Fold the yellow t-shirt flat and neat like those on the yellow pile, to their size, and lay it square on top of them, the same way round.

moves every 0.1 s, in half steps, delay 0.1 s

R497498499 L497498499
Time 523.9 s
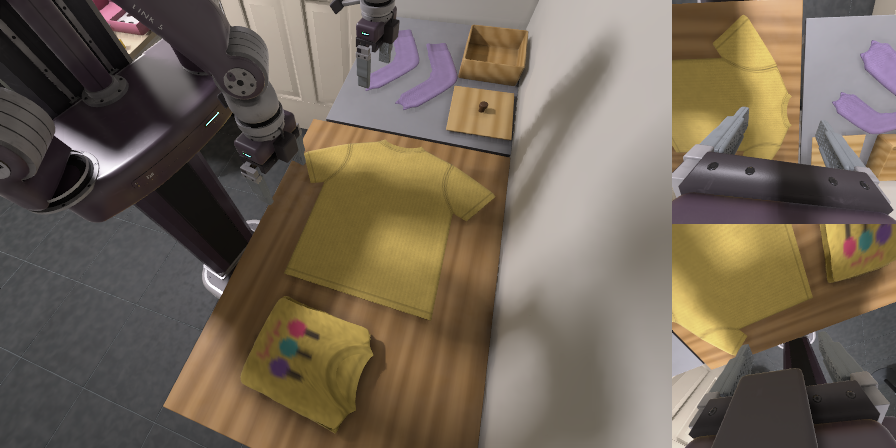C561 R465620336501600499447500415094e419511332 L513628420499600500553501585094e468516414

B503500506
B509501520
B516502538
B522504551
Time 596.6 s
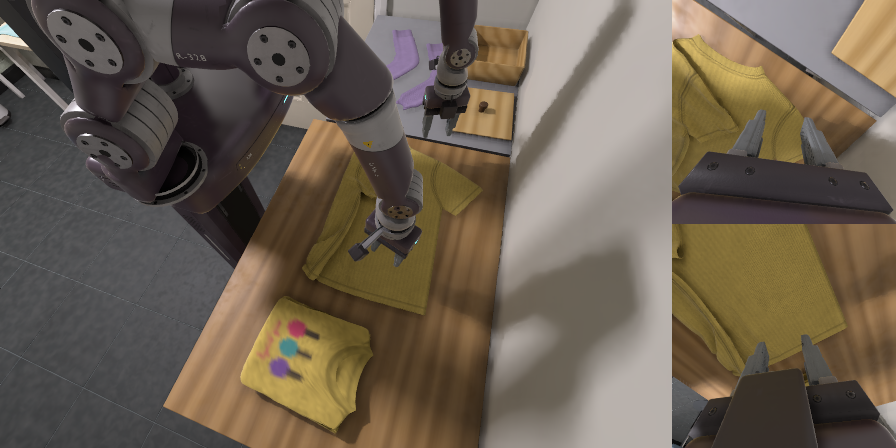C561 R515662315499600500577500437048e483543319 L553662402500600500600500501050e525540405

hold
R503500496500492500500 L503500492500504500500
R508500494500484500500 L507500486500508500500
R511502490500478500500 L507500481500510500500
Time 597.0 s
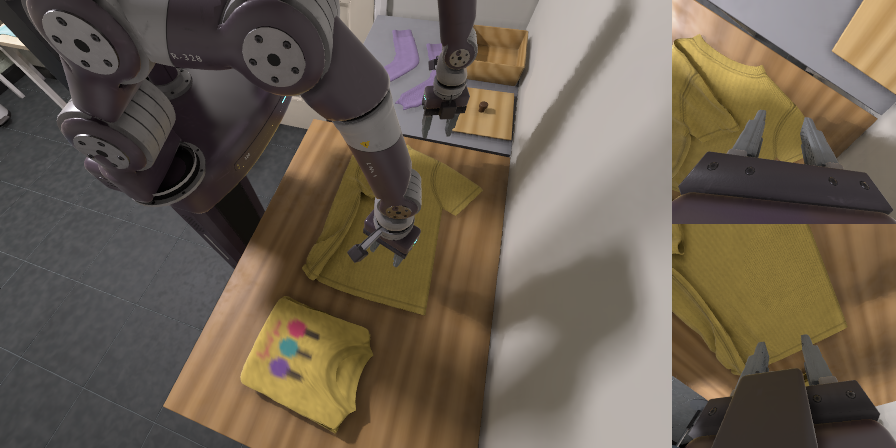C561 R515662314499600500581500441048e483543319 L554662400500600500600500498050e525540405

R510502489500476500500 L506500480500510500500
R510502489502474499500 L507502477500512500500
R512502488502472499500 L509502476500514500500
R514502487499470498500 L510502475499514498500
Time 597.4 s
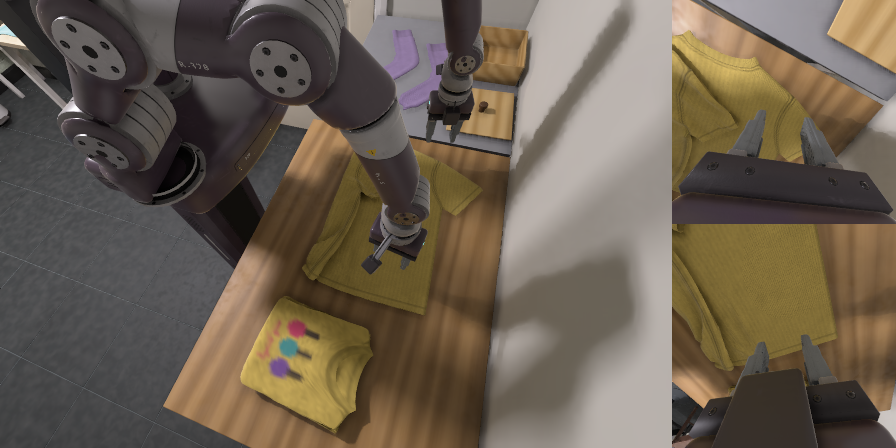C561 R518662312499600500589501455048e484544318 L555663396500600500600500491050e525541402

R514504487499468498500 L512504474499516498497
R514506487500466500500 L511506472500516500500
R513506485500466500500 L511504472500516500500
R513506485499464498500 L511506472500516500500
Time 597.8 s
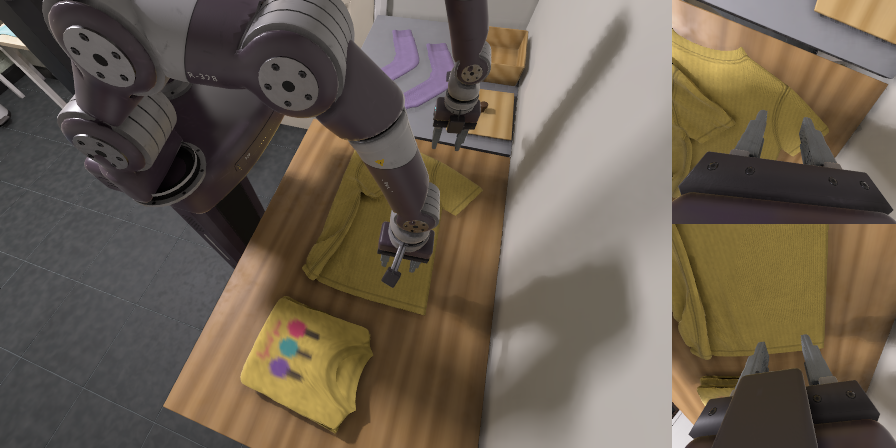C561 R521664309499600500598501479048e486547316 L558664391500600500598500479047e525544399

R514508487501464497500 L511506472499518498500
R515508486502462499500 L511508472499518498500
R515508486500462500500 L511508472500518500500
R515510484499462498500 L511508472500518500500
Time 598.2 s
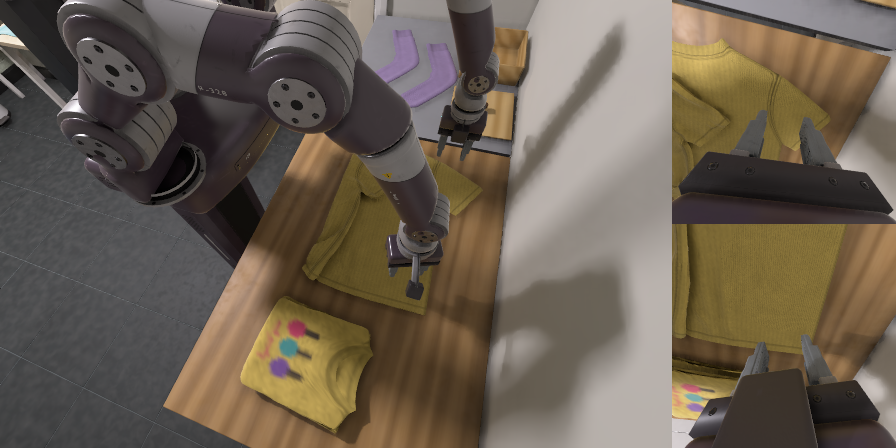C561 R525666306499600500600501507048e487550314 L561666385500600500594500467047e526547395

R513510485499460498500 L511510472499518498500
R514510487499460498500 L512510474499518498500
R512510488500462500500 L511510477500518500497
R512510488502462499500 L509510478500518500500
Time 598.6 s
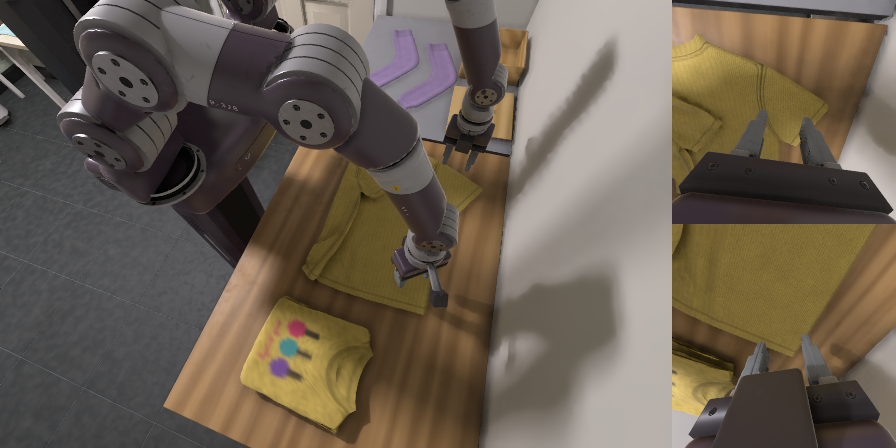C561 R528668303500600500593500536048e489554312 L565668379500600500589500454047e526552392

R512512488501462497500 L511510477499518498500
R509514487499464498500 L509512478499518498500
R511512486499466498500 L509512478500516500500
R510512489500466500500 L508512480500516500500
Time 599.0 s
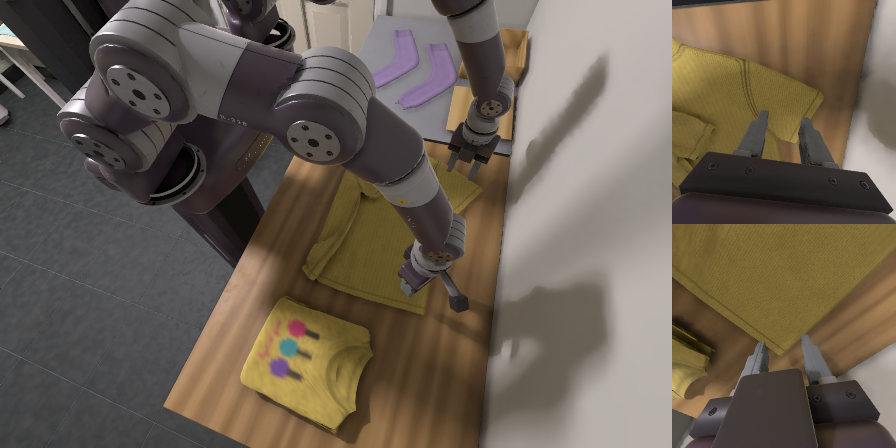C561 R531671300500600500580500560048e490558311 L567672374500600500582500443044e526557389

R509514491500468500500 L508514483499516498500
R507514492499470498500 L507514486499514498500
R506512490499470498500 L507512486500514500500
R505512491500474500500 L507510486500512500500
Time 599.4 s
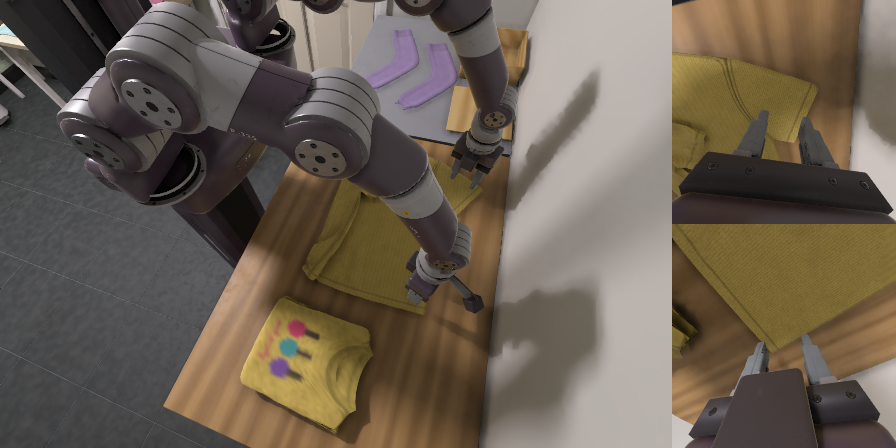C561 R533675298500600500563500577048e492562309 L569675371500600500575500434044e527562387

R506512493502476499500 L506510488499512498500
R504510494501478497500 L504510489499510498500
R502508495499482498500 L503508492500508500500
R501504497500490500500
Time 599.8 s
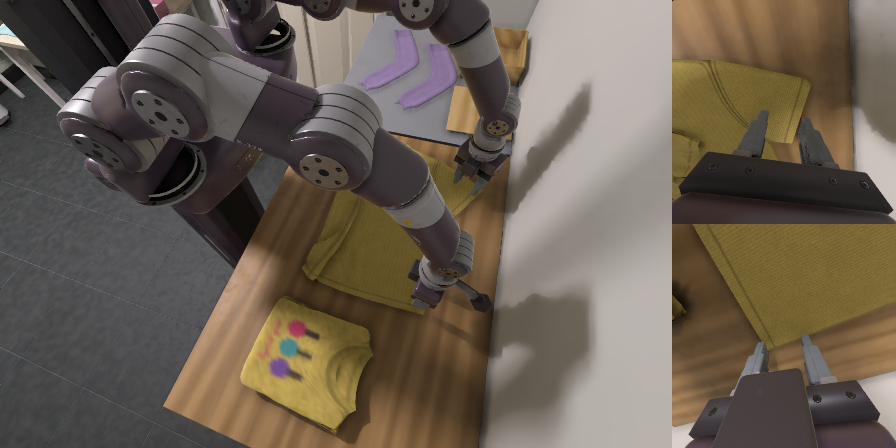C561 R535677296500600500548500587048e492566308 L571677368500600500569500428044e527567386

hold
hold
L497498499
hold
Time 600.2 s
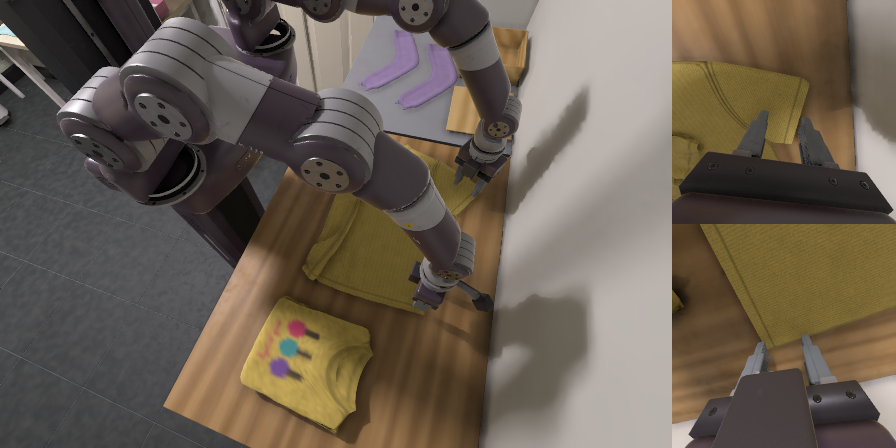C561 R535678296500600500546500589048e492567308 L571678368500600500568500427044e527568385

L498498501
R498502501 L499502503
R501508502499498498500 L500510504
R503514501 L501518506497502499500
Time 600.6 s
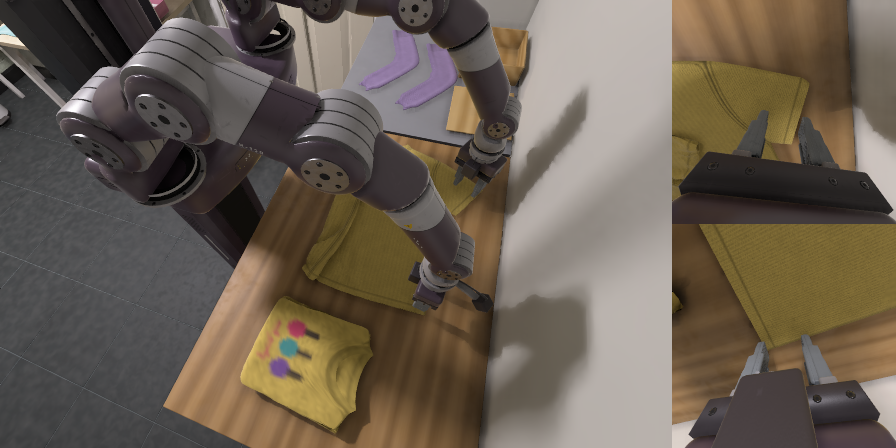C561 R535679296500600500546500589048e492567308 L571678368500600500568500427044e527569385

R503518501 L499522507
R503520501500498500500 L499522507
R503518501 L501518506
R500512500 L500514504
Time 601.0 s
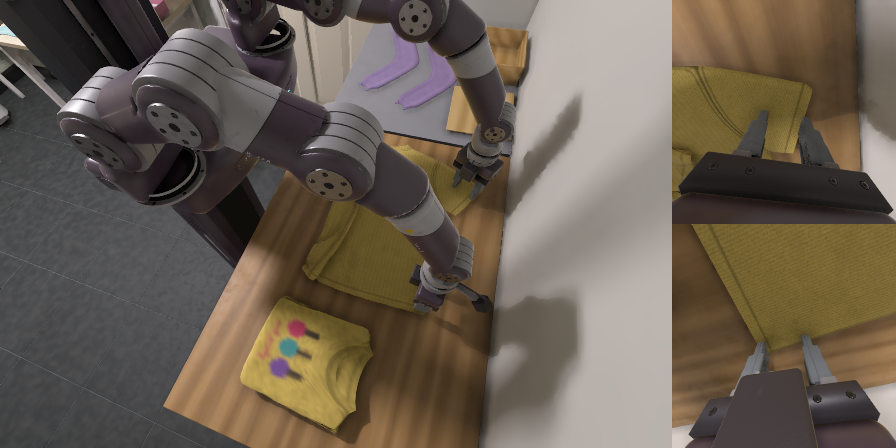C561 R536683296500600500544500590048e493571308 L571683369500600499568500426044e527573387

hold
hold
hold
hold
hold
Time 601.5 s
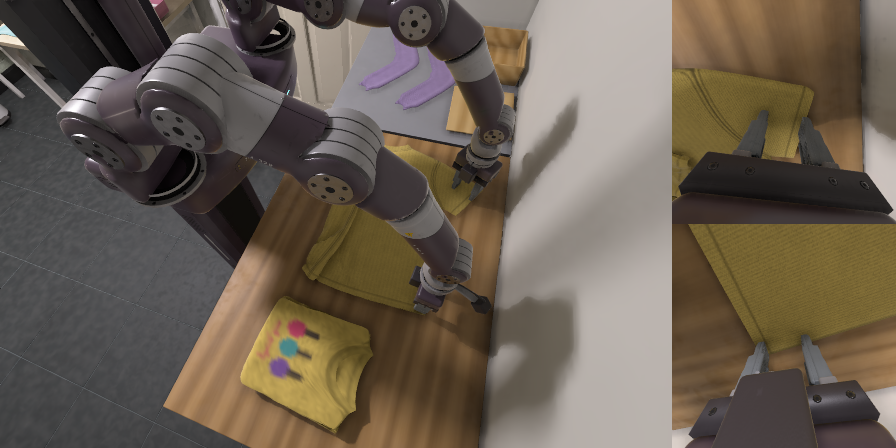C561 R536684296500600500544500590048e493573308 L572685369500600499568499426044e527575387

R498500501 L498500501
R498502501 L498504501
R498504501 L496504502
R498504501 L498504501
R498504501499500498497 L498504501
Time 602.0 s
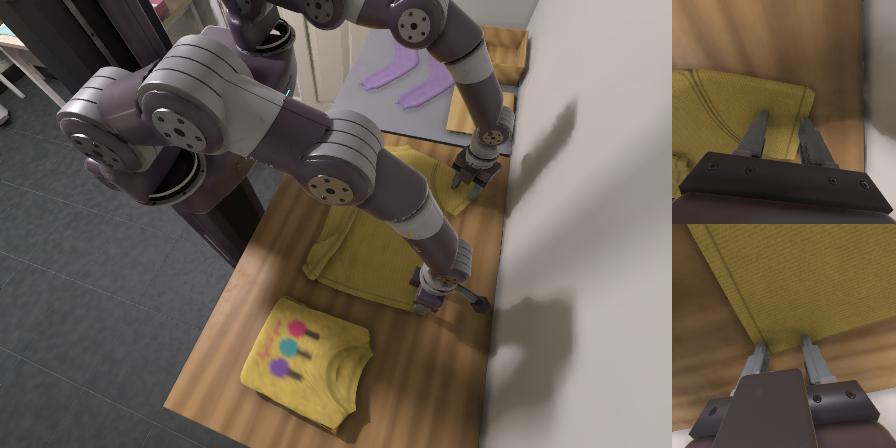C561 R536685296500600500544500590048e493574308 L571686369500600499568500426044e527576387

R498504501500500500509 L498504501
R498504501500500500500 L498504501
R498504501500500500494 L498504501500500500493
L496504502
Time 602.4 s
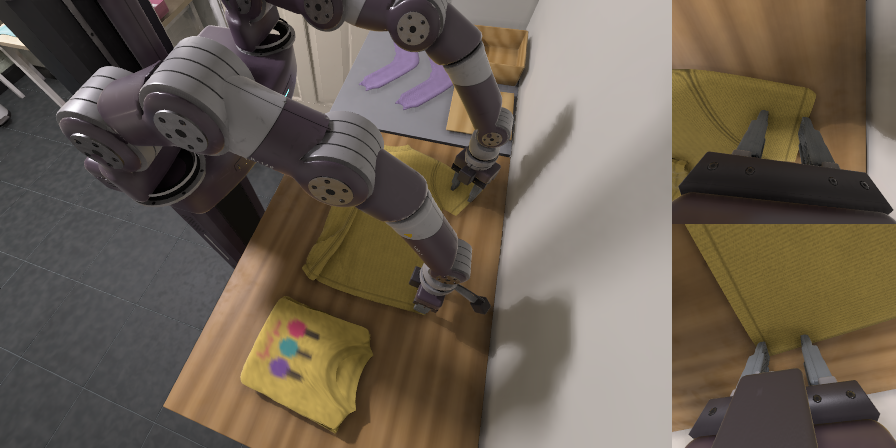C561 R536685296500600500544500590047e493575308 L572687369500600499568499426044e527577387

R500504504500500500490 L495506503500500500490
R499504507 L494504505
R499504507502500499493 L494504505500500500494
R499504507 L494504505
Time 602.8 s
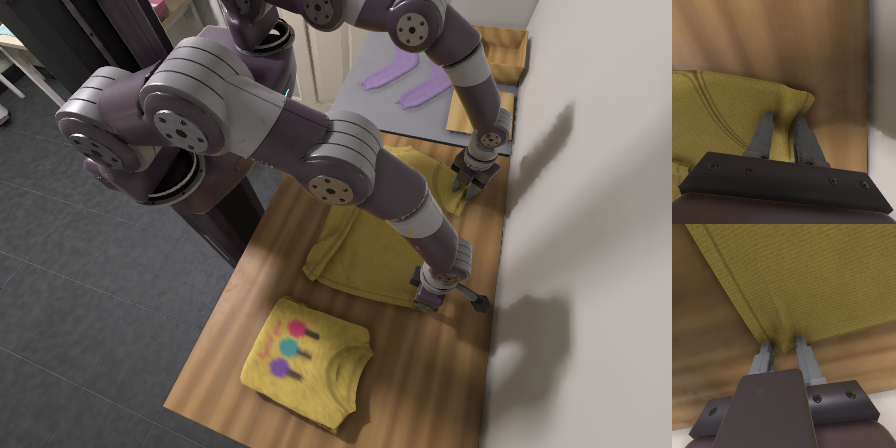C561 R537685296500600499544501590034e494575309 L571687370500600499568499426030e527577387

R499504507500500500493 L494506505500500500494
R500504509 L492504506
R500504509502500499493 L493504508500500500494
R499504507 L493504508
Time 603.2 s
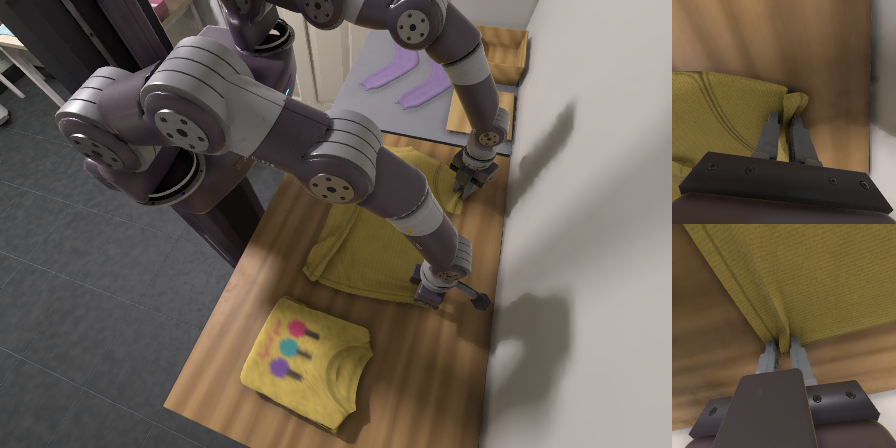C561 R537685297500600499544501590014e494575309 L570687370501600499568499426013e527576387

R499504507500500500494 L492504506501500502495
R500504509 L492504506
R499504507500500500495 L493506508500500500495
R499504507 L493506508
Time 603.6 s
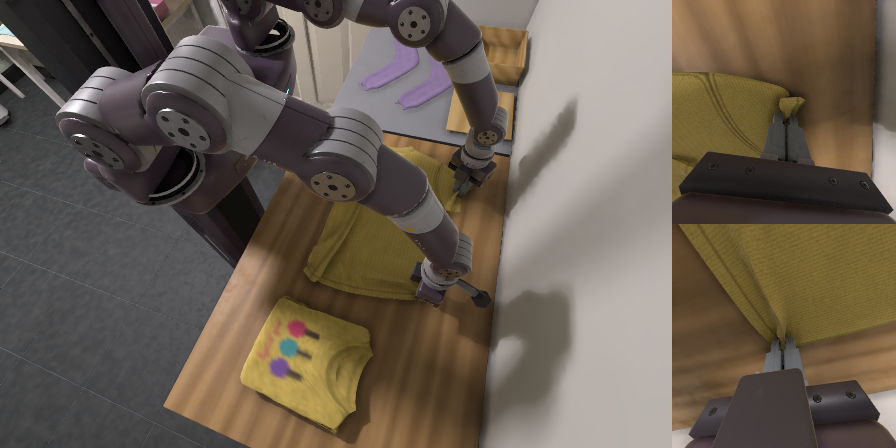C561 R538685298500600499544501590004e494575310 L570687371500600499568499426004e528575388

R499504507 L492504506
hold
L495506504
hold
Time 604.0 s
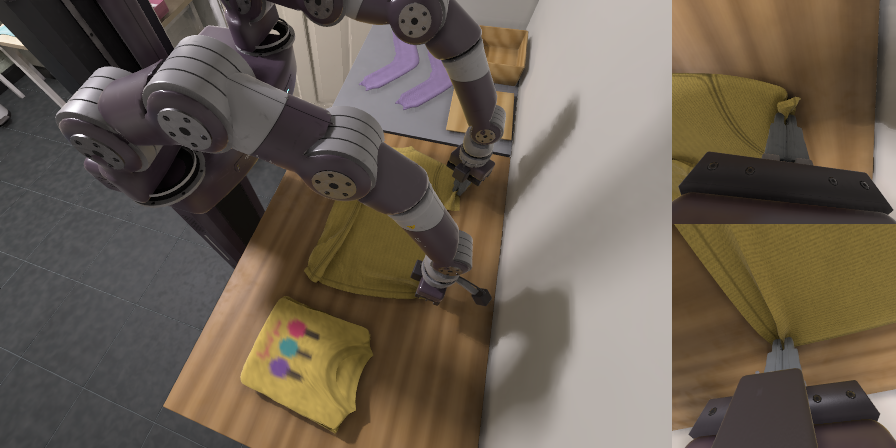C561 R538685299500600499544501590004e494575311 L569687372501600499568499426004e528575388

L495504503
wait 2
R496498502500500496500 L495496503502496499500
R495490503501500493500 L493488503501492497500
R495484503499500489500 L493478503499488494500
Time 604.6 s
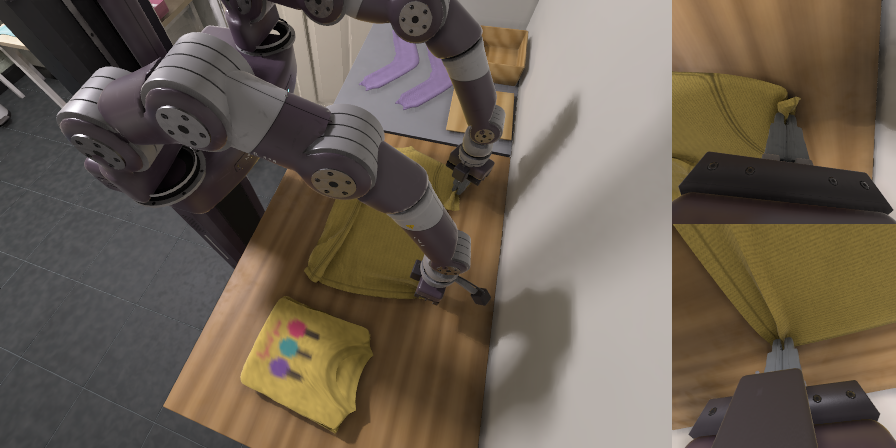C561 R538685299503600500544499590004e494573310 L569687372502600499570498428004e527573388

R492480502498500486500 L491472504497486493500
R488478503497500484500 L483472506496486491500
R486478504497500484500 L481472507495484489500
R482478504494500483500 L476474509492482488500
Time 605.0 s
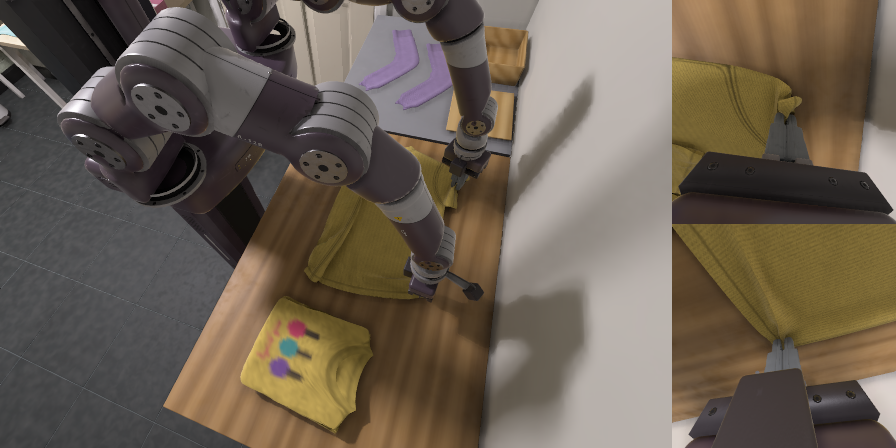C561 R536681300513599498544496590004e492567311 L567682373508600497576492435004e527565388

R479480503494500483500 L472476511492482488500
R478482506496500482500e470480507 L467478514492482488500
R477484507496500482500e441500515 L464480513493482490500e498480501
R475486508496500482500 L460482514491482491500
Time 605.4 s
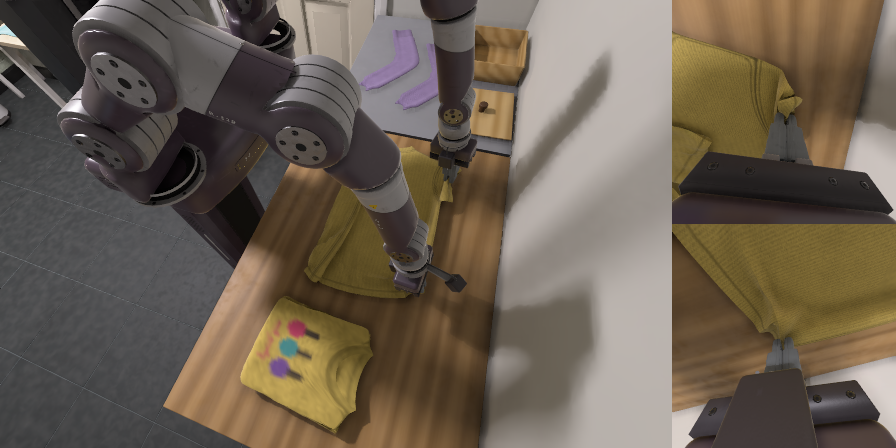C561 R532677301526596495543493590004e487560312 L561677375518598493583482447004e525556388

R469486510496500482500 L455484517492482488500
R465488510496502482500 L451486519492482488500
R465490506496500482500 L450488520490482489500
R465492510498498481500 L448490520489482490500
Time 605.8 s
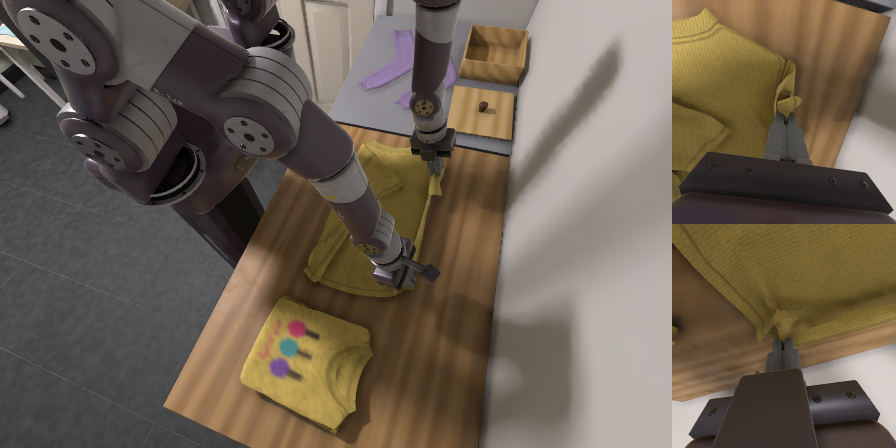C561 R526674303539592491543491590004e474560316 L551673379527596490587472460004e523549389

R464494513498500481500 L448494520489482490500
R465494510496500482500e464502508 L448496520489484490500
R464496508496500482500e476504505 L448498520489484490500
R464498508495500480500 L448500520489482490500
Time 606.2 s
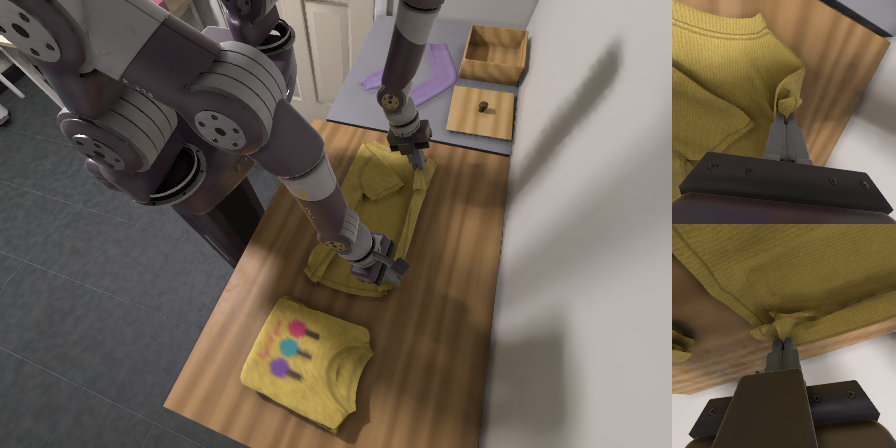C561 R519673305551585489540487591004e467559317 L540672383536592486589462474004e522548389

R467498509495500480500 L451504519489482490500
R467502509496500482500 L453506518487484491500
R470500507496500482500 L459504515486486489500
R474502506497500484500 L465506514487486491500
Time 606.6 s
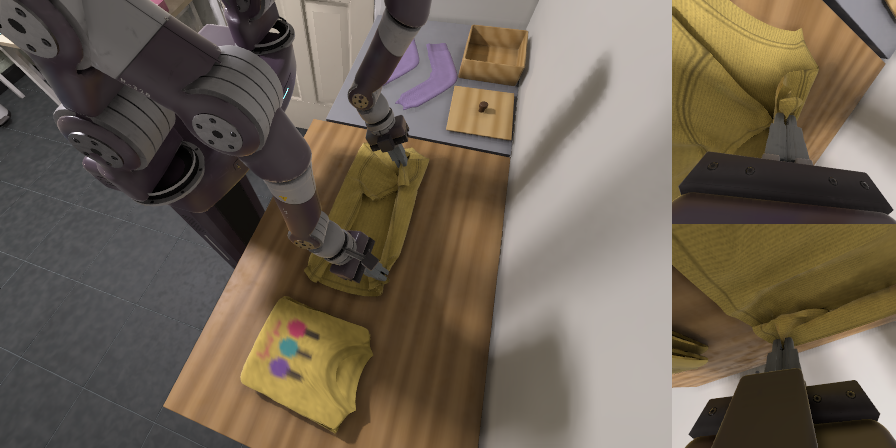C561 R512673307563577487538484591004e466560317 L530673386544588483588454489004e522554389

R480504505498500486500 L470508512489488492500
R488502503498500490500 L479506508494492496500
R494500501
hold
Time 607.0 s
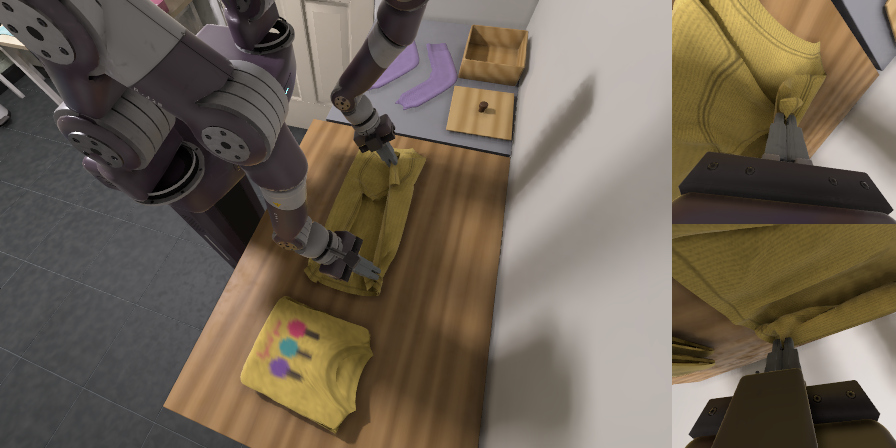C561 R509673308569571486537482591004e466564317 L525674388549585481586449499004e522561389

hold
hold
R496502500499502494500 L496504502496496495500
R492504497497502488500 L493508503492494493500
R489506496494502487500 L489512505489492492500
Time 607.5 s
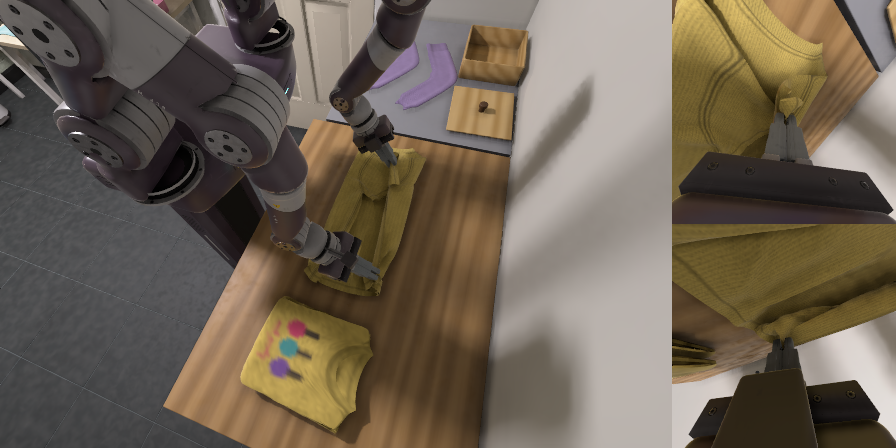C561 R508674308571569485537481591004e467565317 L524675388551584480585448501004e522563388

R487508495493502486500 L487516506487488491500
R487508495494502483500 L487516506486488489500
R485508496493500481500 L486514504486488489500
R488506497494500483500e505540496 L488514503489490490500e493530499
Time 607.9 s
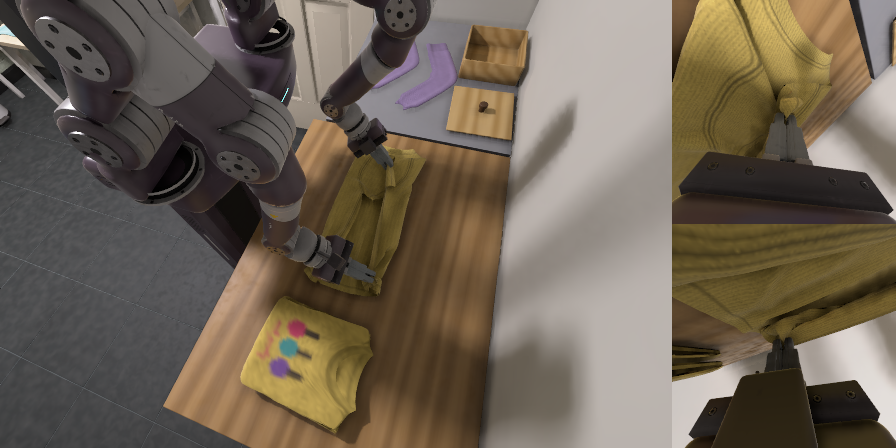C561 R506676307578560482536481591004e467572316 L522678389558578477581443513004e522573389

R489504496496502486500 L491512504490492494500
Le501526502
L495500503499498498500
hold
